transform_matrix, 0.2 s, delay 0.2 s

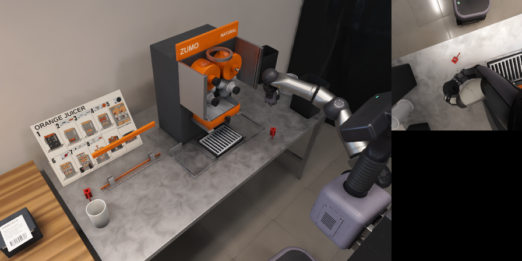R 627 -259 944, 40 -78 -48, -27 40 -87, 27, tips 13 18 104, 20 58 105, 5 57 105, -9 36 47. Base. Camera -126 694 1775, 62 -40 -68, -54 -84 0
matrix: -0.878 -0.268 0.396 0.627 -0.476 0.404 -0.781 -0.259 0.049 -0.875 -0.482 0.944; gripper: 0.027; thumb: 0.013 0.018 0.104; index: 0.020 0.058 0.105; middle: 0.005 0.057 0.105; ring: -0.009 0.036 0.047
base: 0.000 0.000 0.000

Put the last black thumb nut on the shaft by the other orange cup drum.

matrix: -0.739 -0.361 0.570 0.629 -0.590 -0.064 -0.805 -0.230 0.327 -0.930 -0.166 0.980; gripper: 0.012; thumb: 0.014 0.032 0.101; index: 0.019 0.051 0.103; middle: 0.005 0.049 0.103
